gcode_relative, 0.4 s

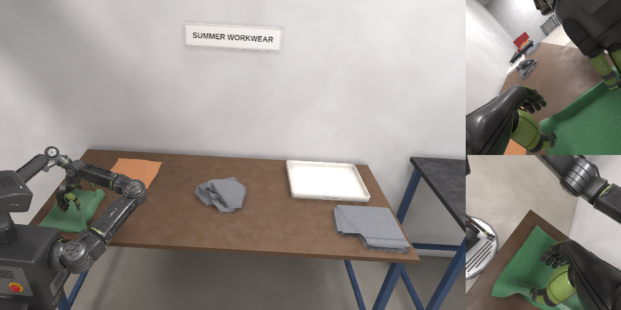R 393 -2 93, 0 -23 -97, 2 97 -23, 54, tips 15 13 125, 21 82 126, 4 82 125, -13 82 122, -28 83 109. L 568 10 92, -1 -24 -97, 2 97 -24, 54, tips 15 -12 124, 21 -82 125, 4 -82 126, -13 -82 121, -28 -84 109. Base. Camera -759 -790 1154, 85 5 -52, 8 -100 5

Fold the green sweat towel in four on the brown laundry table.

T1 G91 G1 X-3.1 Y52.7 Z-5.5 A3.6 B0.2 C0.1 S45.7
T1 M100 (thumb) 0.1 2.4 -0.1
T1 M100 (index) 0.0 -1.7 -0.2
T1 M100 (middle) 0.0 -0.3 0.0
T1 M100 (ring) 0.0 -2.3 0.0
T1 M100 (little) 0.0 -2.3 0.0
T2 G91 G1 X4.5 Y53.9 Z-4.7 A3.2 B-0.4 C0.0 S42.6
T2 M100 (thumb) -0.2 -9.8 -1.0
T2 M100 (index) 0.0 5.4 -1.0
T2 M100 (middle) 0.0 3.2 -1.0
T2 M100 (ring) 0.0 2.0 0.0
T2 M100 (little) 0.0 2.4 0.0
